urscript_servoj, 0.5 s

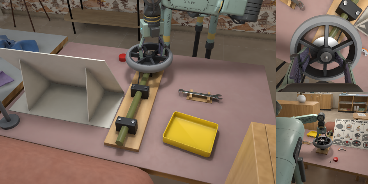R joints -17 107 74 109 69 99 73, 556 -286 920, 0 0 -100, 19 -98 0, 75. Torso joints 564. Base. Camera 1403 -389 1459, -75 4 -66, 7 100 -3
servoj([-0.2995, 1.8615, 1.2850, 1.9076, 1.1975, 1.7304, 1.2670])
rq_move(95)
set_torso([0.564])
set_base([0.000, 0.000, 0.0000])

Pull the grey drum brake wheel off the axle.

servoj([-0.2979, 1.8608, 1.2880, 1.9043, 1.1972, 1.7300, 1.2609])
rq_move(120)
set_base([0.000, 0.000, 0.0002])
